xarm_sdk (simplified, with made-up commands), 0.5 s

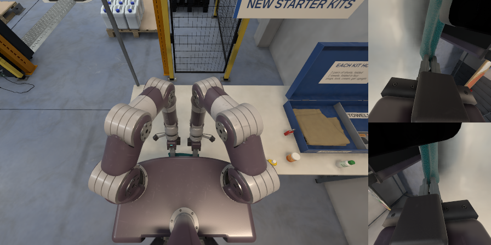R 241 -65 904, -50 0 -86, 86 -1 -50, 8. L 249 66 902, -49 0 -87, -87 1 49, 8. Base. Head 0 62. Camera 7 0 1755, 47 0 -88, 0 -100 0
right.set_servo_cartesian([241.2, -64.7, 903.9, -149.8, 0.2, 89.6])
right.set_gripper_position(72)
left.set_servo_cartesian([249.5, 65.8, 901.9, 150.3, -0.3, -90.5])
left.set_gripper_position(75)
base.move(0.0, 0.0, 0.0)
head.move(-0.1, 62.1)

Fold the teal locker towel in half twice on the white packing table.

right.set_servo_cartesian([240.1, -64.9, 903.3, -140.2, 0.1, 89.6])
right.set_gripper_position(49)
left.set_servo_cartesian([248.3, 66.5, 900.6, 141.1, -0.2, -90.8])
left.set_gripper_position(59)
base.move(0.2, 0.0, 0.0)
